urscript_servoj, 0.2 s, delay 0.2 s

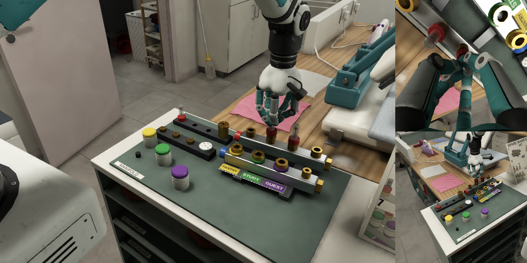R joints 12 54 76 0 51 -91, 691 -132 130, -1 0 -100, 18 98 -1, 12, tips 0 -7 143, 9 -8 145, 19 0 144, 1 16 145, -4 4 139. Torso joints 844. Base. Camera 40 -318 538, 69 46 -56, 53 -85 -3
servoj([0.2055, 0.9384, 1.3191, -0.0062, 0.8887, -1.5888])
rq_move(235)
set_thumb([0.000, -0.007, 0.143])
set_index([0.009, -0.008, 0.145])
set_middle([0.019, 0.000, 0.144])
set_ring([0.001, 0.016, 0.145])
set_little([-0.004, 0.004, 0.139])
set_torso([0.844])
set_base([0.000, 0.000, 0.0000])

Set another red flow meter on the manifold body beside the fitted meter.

servoj([0.2052, 0.9224, 1.3520, -0.0023, 0.8638, -1.5915])
rq_move(232)
set_thumb([0.000, -0.009, 0.143])
set_index([0.010, -0.008, 0.144])
set_middle([0.019, 0.001, 0.144])
set_ring([0.000, 0.017, 0.145])
set_little([-0.005, 0.004, 0.139])
set_base([0.000, 0.000, 0.0001])
